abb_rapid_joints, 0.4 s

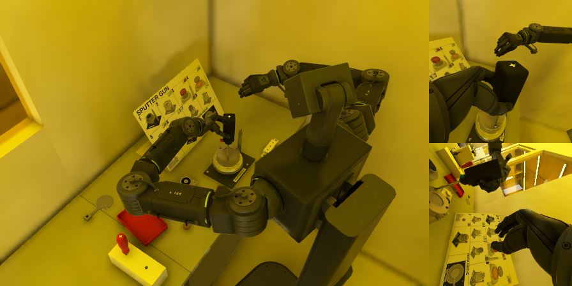R joints 55 76 -65 105 146 -32 -102, 526 -245 275, 56 34 -75, 9 88 47, 16, tips 13 25 105, 19 54 105, 6 54 105, -8 34 55, -17 32 50. L joints 77 36 -89 104 115 -35 20, 429 -65 269, -56 -54 -64, -70 72 1, 36, tips 15 -15 104, 20 -65 105, 6 -64 105, -9 -36 47, -18 -35 43. Torso joints 847. Base. Camera -237 588 1249, 50 -44 -75, -66 -75 0
T_ROB_R: MoveAbsJ [55.1,76.3,-65.3,105.1,145.7,-31.7,-102.2], vmax, fine, tool0;
T_ROB_R: g_MoveTo 16.1;
T_ROB_R: Set_thumb [13.1,25.1,105.0];
T_ROB_R: Set_index [19.5,54.2,105.0];
T_ROB_R: Set_middle [5.5,53.5,105.4];
T_ROB_R: Set_ring [-8.0,33.9,55.5];
T_ROB_R: Set_little [-17.4,32.3,49.6];
T_ROB_L: MoveAbsJ [77.1,35.6,-88.9,103.8,114.8,-34.6,20.2], vmax, fine, tool0;
T_ROB_L: g_MoveTo 36.1;
T_ROB_L: Set_thumb [14.5,-15.5,104.5];
T_ROB_L: Set_index [20.0,-64.5,105.4];
T_ROB_L: Set_middle [5.6,-63.8,105.0];
T_ROB_L: Set_ring [-8.6,-36.0,46.7];
T_ROB_L: Set_little [-18.1,-34.7,42.8];
Set_torso [846.6];
Set_base [0.0,0.0,0.0];

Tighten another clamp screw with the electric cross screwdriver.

T_ROB_R: MoveAbsJ [55.2,76.2,-65.3,104.9,145.6,-31.8,-102.0], vmax, fine, tool0;
T_ROB_R: g_MoveTo 16.0;
T_ROB_R: Set_thumb [13.2,24.4,104.3];
T_ROB_R: Set_middle [5.5,54.3,105.6];
T_ROB_R: Set_ring [-8.1,33.7,55.1];
T_ROB_R: Set_little [-18.1,32.2,49.2];
T_ROB_L: MoveAbsJ [77.0,35.3,-89.4,103.5,114.5,-34.7,20.2], vmax, fine, tool0;
T_ROB_L: g_MoveTo 21.3;
T_ROB_L: Set_thumb [13.6,-46.5,94.5];
T_ROB_L: Set_index [18.0,-47.0,101.5];
T_ROB_L: Set_middle [4.5,-50.2,101.4];
T_ROB_L: Set_ring [-8.8,-35.4,47.0];
T_ROB_L: Set_little [-17.8,-34.7,42.9];
Set_base [0.1,-0.1,0.0];
